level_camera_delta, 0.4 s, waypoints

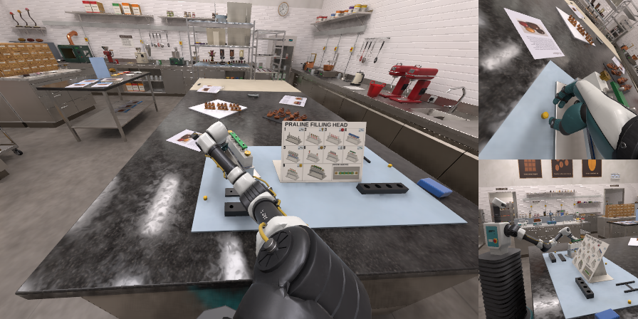R -99 487 699, 0 100 0, -6 0 100, 28, tips 15 26 125, 24 68 125, 6 68 126, -10 40 66, -22 39 60. Base. Head -58 34. Camera 563, 2 58 81, 100 -3 0

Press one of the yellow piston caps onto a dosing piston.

R500510501500500500501t500500501i500500500m500500500r500500500l500500500 B500500500
